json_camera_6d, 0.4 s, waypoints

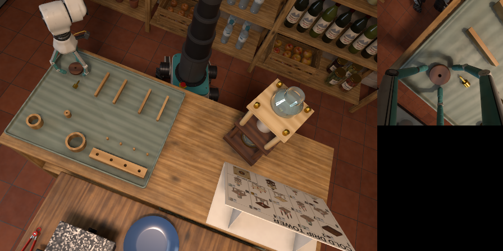R -469 -238 1137, -15 39 91, -5 92 -40, 73, tips 0 -43 199, 37 21 199, -37 22 199. Base. Camera 1037, 15 -38 -91
{"arm": {"position": [-0.469, -0.238, 1.137], "rotation": [0.988, 0.104, 0.118, -0.049, 0.917, -0.397], "gripper": 0.073, "thumb": [0.000, -0.043, 0.199], "index": [0.037, 0.021, 0.199], "middle": [-0.037, 0.022, 0.199]}, "base": [0.000, 0.000, 0.000]}

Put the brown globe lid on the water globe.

{"arm": {"position": [-0.469, -0.237, 1.137], "rotation": [0.988, 0.103, 0.118, -0.047, 0.916, -0.399], "gripper": 0.050, "thumb": [0.000, -0.031, 0.199], "index": [0.027, 0.015, 0.199], "middle": [-0.027, 0.016, 0.199]}, "base": [0.000, 0.000, 0.000]}
